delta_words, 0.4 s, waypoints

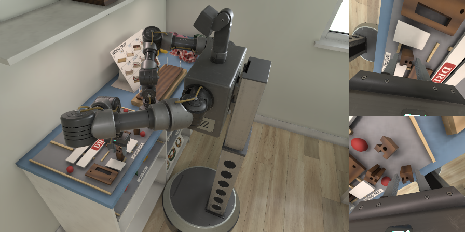R -106 892 943, 0 100 0, 70 0 71, 44. L -240 893 724, 0 100 0, -96 0 27, 44. Base. Camera 948, 2 67 74, 100 -3 0

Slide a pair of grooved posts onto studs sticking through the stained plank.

R right 1 down 9 tipaway 0 L right 1 down 8 near 1 tipaway 0 B500500500
